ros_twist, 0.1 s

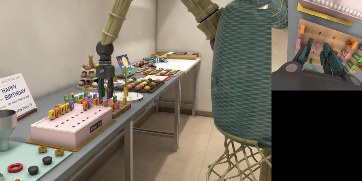R 618 -392 99, 0 0 -100, 90 -44 1, 34. Base. Camera 542 973 447, -5 -97 -23, -100 6 0

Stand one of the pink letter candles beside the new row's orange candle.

twist: {linear: {x: 0.000, y: 0.000, z: -0.035}, angular: {x: 0.00, y: 0.00, z: 0.00}}
gripper: {position: 0.034}
cmd_vel: {linear: {x: 0.000, y: 0.000}, angular: {z: 0.00}}
